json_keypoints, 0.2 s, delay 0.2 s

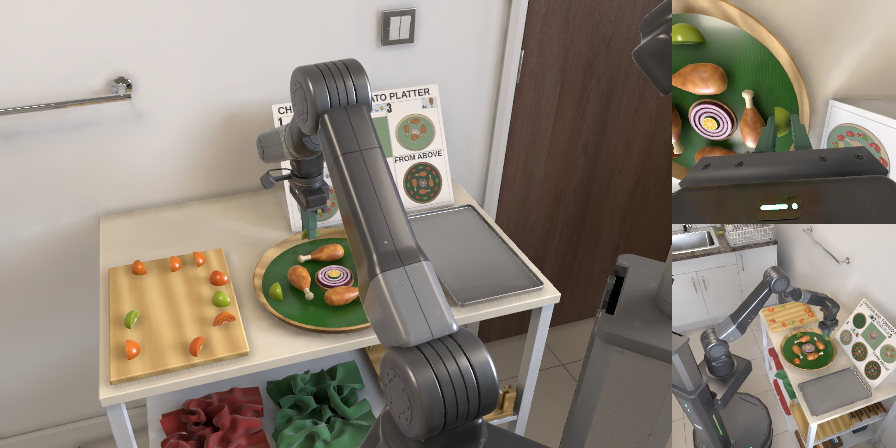R 527 -443 55, 0 0 -100, 79 -61 0, 20. Base. Camera -109 560 866, 41 -72 -56, -87 -49 -1
{"arm": {"points": [527.1, -442.7, 175.3, 511.5, -430.3, 55.3, 543.2, -454.9, 55.3]}, "base": [0.0, 0.0, 0.000]}

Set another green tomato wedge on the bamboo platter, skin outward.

{"arm": {"points": [520.5, -453.2, 167.6, 506.7, -441.1, 47.6, 534.6, -464.8, 47.6]}}
